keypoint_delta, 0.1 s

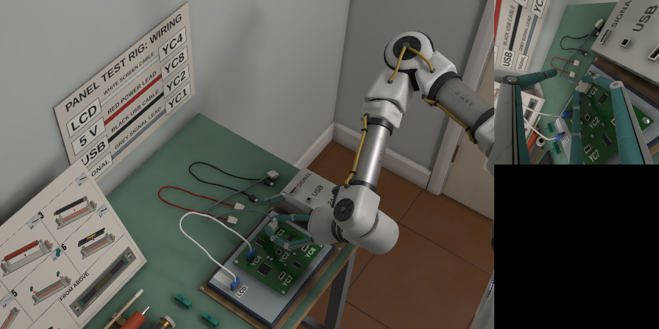R 64 1366 947, -65 58 49, 46 81 -36, 46, tips 0 -51 199, 16 8 203, -17 9 203. Base. Camera 1437, 0 78 63, 100 0 0

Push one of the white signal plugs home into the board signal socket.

R501502498503504499499497502t500500500i466498489m534497489
